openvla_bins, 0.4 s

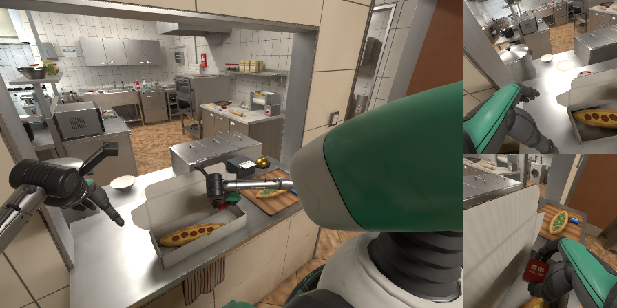R -39 188 813, -29 69 67, 73 -30 62, 44, tips 15 17 124, 24 76 125, 7 77 125, -10 43 56, -22 41 51. L -301 140 520, 26 73 63, 72 29 -63, 96, tips 15 12 123, 21 -106 124, 4 -106 125, -13 -107 122, -28 -104 102. Base. Camera 606, 0 -91 -42

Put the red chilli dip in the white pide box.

125 129 127 127 126 128 78 128 125 128 128 129 128 128 129 128 128 128 130 128 127 129 128 128 128 128 128 128 255 128 128 128 128 128 128 128 128 128 128 128 128 128 128 128 128 128 128
